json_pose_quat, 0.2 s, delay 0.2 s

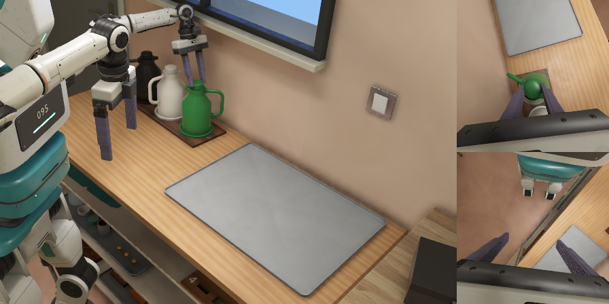R 371 -33 434, 0 0 -100, 0 100 0, 128. L 337 695 223, 27 -21 -94, -61 -79 0, 44. Base. Camera 836 -930 1107, -18 80 -58, 97 25 5
{"right": {"position": [0.371, -0.033, 0.434], "rotation": [0.000, 0.000, 1.000, 0.000], "gripper": 0.128}, "left": {"position": [0.337, 0.695, 0.223], "rotation": [0.055, 0.933, -0.318, 0.162], "gripper": 0.044}, "base": [0.000, 0.000, 0.000]}

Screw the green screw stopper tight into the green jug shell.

{"left": {"rotation": [0.056, 0.930, -0.327, 0.160], "gripper": 0.058}}
